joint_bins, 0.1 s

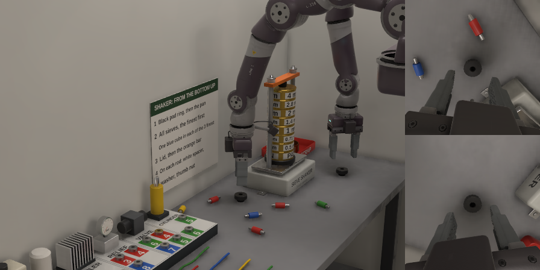R joints -11 57 47 88 0 -12 -120, 315 -140 70, 0 0 -100, 75 66 0, 56. L joints 1 70 32 58 1 19 32, 485 193 73, 1 0 -100, 54 -84 1, 56. Torso joints 889. Base. Camera -358 1722 776, 51 -80 -32, -85 -53 -1

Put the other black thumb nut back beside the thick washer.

128 128 128 128 128 128 128 152 128 128 128 128 128 128 128 153 128 128 128 128
